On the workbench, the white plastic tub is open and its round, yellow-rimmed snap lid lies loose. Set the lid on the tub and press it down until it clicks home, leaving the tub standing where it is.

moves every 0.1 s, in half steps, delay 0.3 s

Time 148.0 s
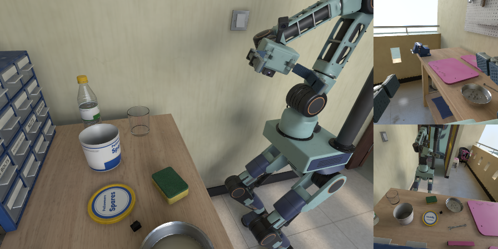C532 R560539358490507401404472508138e646500445

hold
R484506497e478494502
R459516491e442486497
R433528484e411482483
R417536479e394484465
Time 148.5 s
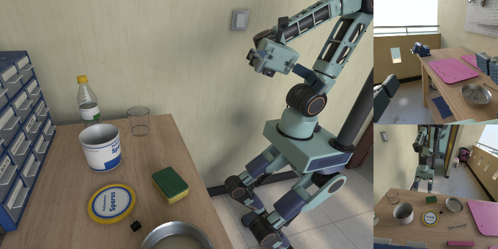C532 R560539358490507401404472508138e646500445

R410538477500502500500
R406540476500506498500
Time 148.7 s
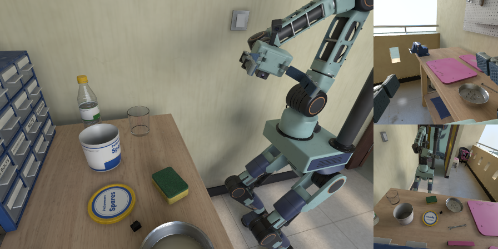C532 R554541357490507401404472508138e640498445

R415536481500516494500
R427532484503526488500
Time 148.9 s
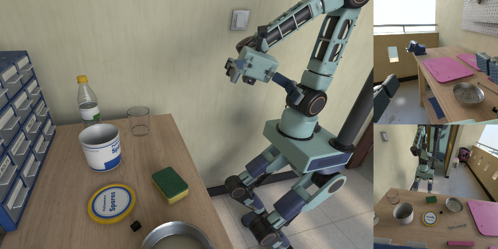C532 R544545355490507401404472507138e629496442

R435528487505534484500
R435530487507538485500
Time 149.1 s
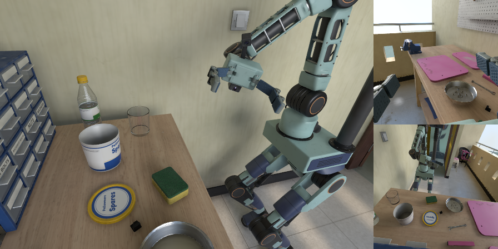C532 R534550352488508401404473510138e617496437

R437530487507538485500
R437530487505536484500
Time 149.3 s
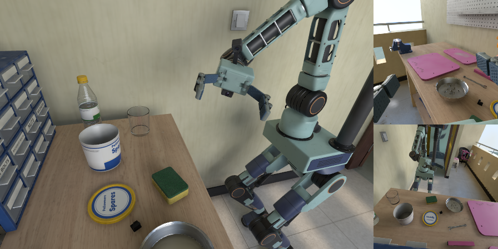C532 R526553351478510403404477519138e613497434

R437532487505536484500
R437532487505536484500
